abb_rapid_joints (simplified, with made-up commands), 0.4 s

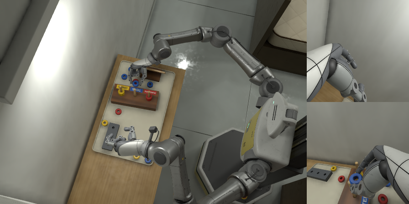R joints 86 53 -74 68 -67 41 -145, 778 -64 951, -6 66 -75, 100 9 0, 17, tips 15 28 134, 16 74 135, 7 48 68, -11 47 60. L joints 98 73 -44 95 71 -84 108, 702 313 1309, 58 -58 -57, -70 -71 1, 27, tips 15 -21 123, 16 -81 124, 7 -47 80, -11 -43 71. Torso joints 506. Camera 484 617 2517, 10 -36 -93, -95 -32 2
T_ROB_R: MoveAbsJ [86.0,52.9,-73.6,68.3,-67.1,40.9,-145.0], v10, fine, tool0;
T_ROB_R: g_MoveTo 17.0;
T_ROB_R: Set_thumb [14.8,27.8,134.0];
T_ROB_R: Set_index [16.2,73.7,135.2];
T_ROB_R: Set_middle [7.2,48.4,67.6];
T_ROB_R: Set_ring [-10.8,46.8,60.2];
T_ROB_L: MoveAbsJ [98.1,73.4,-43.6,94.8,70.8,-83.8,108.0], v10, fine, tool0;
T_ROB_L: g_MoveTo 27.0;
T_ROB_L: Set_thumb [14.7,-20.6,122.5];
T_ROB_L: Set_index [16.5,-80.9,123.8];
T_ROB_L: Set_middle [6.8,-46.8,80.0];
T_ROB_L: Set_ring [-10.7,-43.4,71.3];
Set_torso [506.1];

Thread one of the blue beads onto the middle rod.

T_ROB_R: MoveAbsJ [86.8,51.2,-76.3,69.2,-68.3,38.0,-142.1], v80, fine, tool0;
T_ROB_R: g_MoveTo 1.9;
T_ROB_R: Set_thumb [15.2,37.4,131.8];
T_ROB_R: Set_index [17.4,64.4,133.1];
T_ROB_R: Set_middle [7.2,47.9,68.1];
T_ROB_R: Set_ring [-10.8,46.2,60.5];
T_ROB_L: MoveAbsJ [98.0,73.5,-43.5,94.9,70.8,-83.8,108.1], v10, fine, tool0;
T_ROB_L: g_MoveTo 27.1;
T_ROB_L: Set_thumb [14.8,-21.1,122.5];
T_ROB_L: Set_index [16.5,-81.7,123.1];
T_ROB_L: Set_middle [6.8,-46.8,80.1];
T_ROB_L: Set_ring [-10.7,-43.5,70.7];
